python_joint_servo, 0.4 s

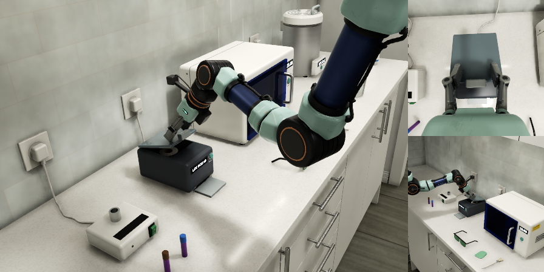R joints -4 14 92 13 -71 159, 548 87 155, 55 25 -80, 42 -91 0, 59. Torso joints 498. Base. Camera -365 502 649, 78 -43 -46, -50 -86 -5
arm.servo_j([-0.072, 0.240, 1.608, 0.219, -1.244, 2.777])
arm.gripper.move(0.059)
torso.move(0.498)
base.move(0.000, 0.000, 0.000)

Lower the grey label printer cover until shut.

arm.servo_j([-0.065, 0.213, 1.552, 0.237, -1.158, 2.750])
